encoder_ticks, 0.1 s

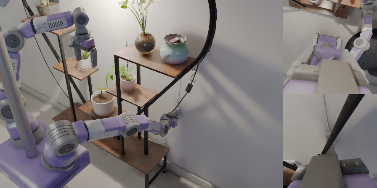R joints 23 91 1 38 -52 -33 18, 771 -283 563, 96 14 -24, 15 -99 0, 0. L joints -45 20 -5 76 -13 96 40, 364 -5 1038, 0 0 -100, 0 -100 0, 94. Torso joints 9. Camera -496 -982 1766, 65 49 -59, 60 -80 -1
2315,3086,2058,2484,1452,1677,2254,0,1534,2281,1990,2917,1894,3144,2506,94,9

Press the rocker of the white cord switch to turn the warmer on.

2328,3014,2067,2645,1532,1624,2140,0,1534,2281,1990,2916,1895,3144,2506,94,9
